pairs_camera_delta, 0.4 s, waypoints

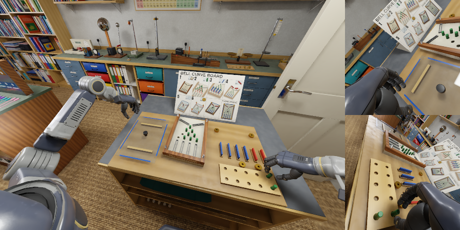R 415 237 488, -4 73 68, -69 -51 51, 24, tips 15 27 124, 23 67 126, 7 66 125, -10 40 66, -22 39 59. L -217 -6 641, 0 76 65, -60 52 -61, 39, tips 15 -20 124, 21 -74 125, 4 -74 125, -12 -74 122, -28 -76 109. Base. Camera 564, 0 -76 -65

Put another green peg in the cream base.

R: position x=-1 y=+11 z=+7 rotation rx=-0.1 ry=+0.2 rz=-0.1 grip=-12 thumb thumb_x=+0 thumb_y=+5 thumb_z=+0 index index_x=+0 index_y=-9 index_z=+0 middle middle_x=+0 middle_y=-7 middle_z=+0 ring ring_x=+0 ring_y=+0 ring_z=-1 little little_x=+0 little_y=+0 little_z=+0 | L: position x=+0 y=+0 z=+0 rotation rx=+0.1 ry=-0.2 rz=-0.2 grip=+1 thumb thumb_x=+0 thumb_y=+0 thumb_z=+0 index index_x=+0 index_y=+0 index_z=+0 middle middle_x=+0 middle_y=+0 middle_z=+0 ring ring_x=+0 ring_y=+0 ring_z=+0 little little_x=+0 little_y=-1 little_z=+0 | base forward=+0 left=+0 turn_left=+0.0
